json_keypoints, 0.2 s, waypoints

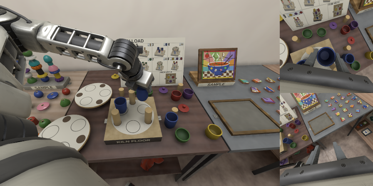R 371 -367 292, 61 19 -77, 30 -95 0, 44. L 424 223 173, 50 0 -86, 1 -100 0, 53. Base. Head 32 42. Camera 111 44 473, 63 39 -68, 53 -85 0
{"right": {"points": [297.4, -390.3, 383.7, 361.5, -336.6, 291.9, 380.6, -397.8, 291.8]}, "left": {"points": [363.3, 222.5, 276.7, 423.9, 186.2, 172.9, 423.4, 259.4, 172.9]}, "base": [0.0, 0.0, 0.000], "head": [0.555, 0.742]}

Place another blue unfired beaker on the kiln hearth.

{"right": {"points": [297.2, -390.2, 383.6, 361.3, -336.4, 291.8, 380.5, -397.6, 291.8]}, "left": {"points": [361.3, 216.3, 242.4, 421.5, 181.8, 138.7, 421.4, 250.0, 138.4]}, "head": [0.556, 0.739]}
